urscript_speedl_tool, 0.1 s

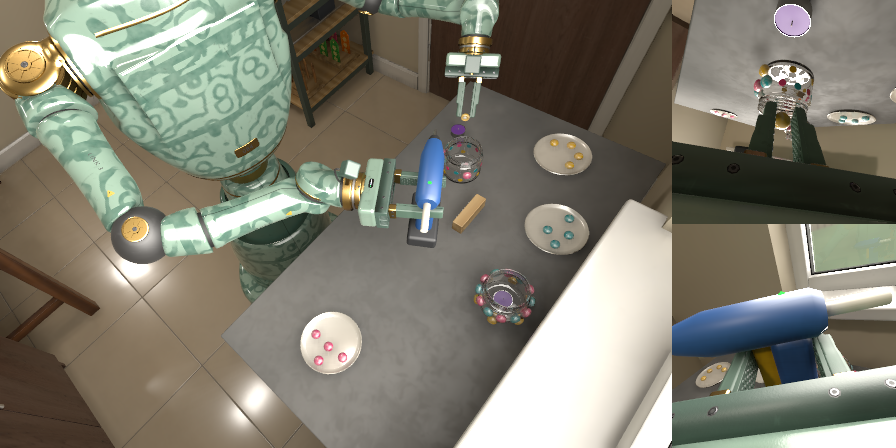R 73 589 399, 98 0 -20, -20 -1 -98, 50. L 180 724 712, -17 70 -69, 97 1 -23, 18. Base. Camera 1625, -13 84 52, 99 16 0

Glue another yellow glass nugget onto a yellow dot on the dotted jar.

speedl(in_tool([0.000, 0.000, 0.000, 0.00, 0.00, 0.00]), a=5) # right
rq_move(143) # right
speedl(in_tool([0.008, 0.000, -0.002, -0.03, 0.02, -0.01]), a=5) # left
rq_move(221) # left
set_base([0.000, 0.000, 0.00])
